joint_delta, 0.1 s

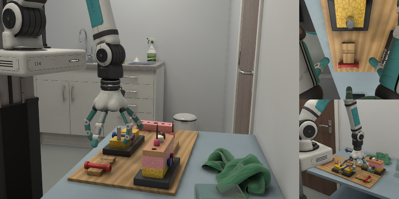R joints 5 34 130 2 17 36, 439 -32 869, -1 1 -100, 73 -68 -1, 158, tips 0 -119 127, 110 -36 130, 34 46 146, -69 95 129, -54 -18 146. Torso joints 760. Camera 960 -821 1170, -43 88 -19, 90 45 2

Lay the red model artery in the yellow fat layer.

R571530470492496434500t500500500i502499498m500500500r500500500l500500500
